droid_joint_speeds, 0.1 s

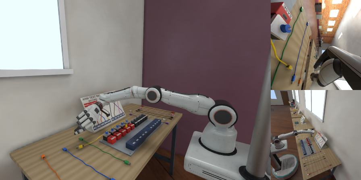R joints -5 75 33 -78 -107 44, 800 314 127, 40 72 -57, -81 57 14, 9, tips 21 45 176, 22 88 178, 9 62 106, -14 57 94, -30 55 85. Torso joints 520. Base. Camera 106 748 533, 52 -83 -19, -85 -53 2

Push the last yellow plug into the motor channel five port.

[-0.01, 0.06, -0.12, -0.02, -0.03, 0.08, 0.93, 0.000, 0.000, 0.000, 0.000, 0.000, 0.000, 0.000, 0.000, 0.000, 0.000, 0.000, 0.000, 0.000, 0.000, 0.000, -0.001, 0.000, 0.000, 0.00]
